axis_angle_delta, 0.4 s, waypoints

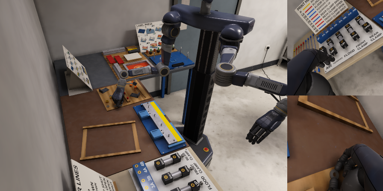R 488 -331 4, 0 0 -100, 93 36 0, 7, tips 17 31 107, 18 62 108, 6 44 66, -10 41 59, -21 40 54. L 401 560 274, 0 0 -100, -92 38 0, 96, tips 15 12 123, 21 -106 124, 4 -106 125, -13 -107 122, -28 -104 102. Base. Camera 1257 632 1014, -58 -55 -60, -68 73 -1

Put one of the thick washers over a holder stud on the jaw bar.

right position: 0.1 1.4 3.0; gripper: 0.0; thumb: 0.0 0.2 -0.1; index: 0.1 -0.5 -0.1; middle: 0.0 0.0 -0.2; ring: -0.1 0.1 -0.2; little: 0.0 0.1 -0.2
left position: 0.1 0.0 -0.1
base: 0.1 0.0 0.0
